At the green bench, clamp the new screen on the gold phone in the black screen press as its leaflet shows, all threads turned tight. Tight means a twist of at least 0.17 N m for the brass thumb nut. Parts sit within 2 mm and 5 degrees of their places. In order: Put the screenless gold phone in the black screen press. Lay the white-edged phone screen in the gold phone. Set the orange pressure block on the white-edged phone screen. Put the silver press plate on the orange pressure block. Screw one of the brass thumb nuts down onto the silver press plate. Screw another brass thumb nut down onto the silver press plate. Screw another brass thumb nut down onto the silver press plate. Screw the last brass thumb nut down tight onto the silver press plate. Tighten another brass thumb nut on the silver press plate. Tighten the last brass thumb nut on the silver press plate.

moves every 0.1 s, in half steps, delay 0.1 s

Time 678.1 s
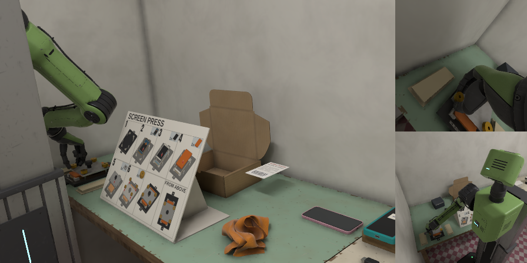C516 R366627619497600493551508585028t515526624i524568625m506570625r490541566e415563561

R497500497509394500500
R498500495512394501500
R500500496512394503500
R500500496512400503500t500502500i500496500m500496500
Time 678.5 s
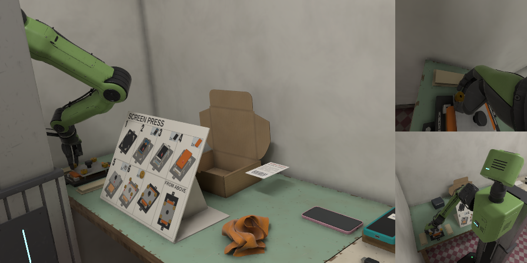C516 R366627619500600500469500595027t515526624i524568625m506568625r490541566e432544566

R501500497508436503500t500503500m500495500
Ri500495500m500495500
Rt500503500i500495500m500501500
R500500500500500500500t500503500i500495500
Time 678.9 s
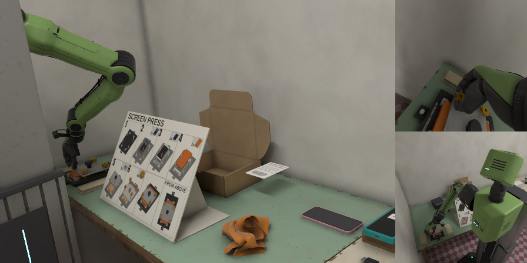C516 R366627618499600503444496583021t515528624i524563625m506564626r490541566e435537570

Rt500503501i499500500m500501500
Rt500508498i499495498m500493498r500500499
Rt501518494i498490496m500489496r500500497
Rt503526489i498485494m499485494
R500500500r500500497
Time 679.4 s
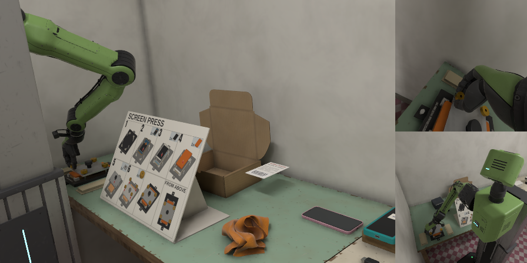C516 R366627618499600504444496583017t516531624i524561625m506564625r490541565e435537570

Rt502526489i497486495m499485494r500500497
Rr500500497
R501500502500502500500r500500497
R501500502497514499500
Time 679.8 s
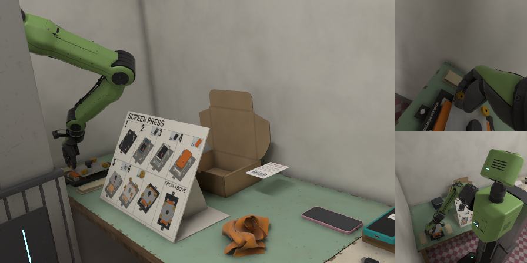C516 R366627618499600504444496583015t516532623i523560625m505564625r490541561e435537570

R503500503496528500500r500501497
R504500505495536498500
R506500504495538498500
R506500504497538497500r500501498
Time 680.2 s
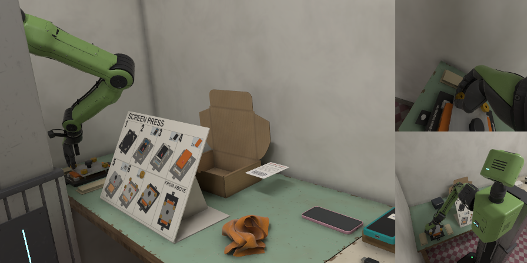C516 R366627618499600501457498590015t515531624i523560625m506564625r490542557e434540568

R509500505497538497500
R511500504495538498500
R512500503495536498500t507527489i498489496m500485493r500501500
R509500500497524499500
